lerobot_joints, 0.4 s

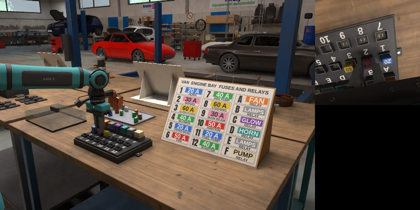R joints 11 -18 116 0 82 -13, 463 -81 66, 1 0 -100, -3 100 0, 19. Base. Camera -164 -961 483, 72 63 -28, 65 -76 -1
{"j1.pos": 11.4, "j2.pos": -18.1, "j3.pos": 115.8, "j4.pos": -0.1, "j5.pos": 81.9, "j6.pos": -13.2, "grip.pos": 17, "forward.pos": 0.0, "left.pos": 0.0, "turn_left.pos": 0.0}

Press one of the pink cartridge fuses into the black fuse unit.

{"j1.pos": 11.4, "j2.pos": -17.8, "j3.pos": 116.2, "j4.pos": 0.0, "j5.pos": 81.7, "j6.pos": -13.3, "grip.pos": 0, "forward.pos": 0.0, "left.pos": 0.2, "turn_left.pos": 0.0}
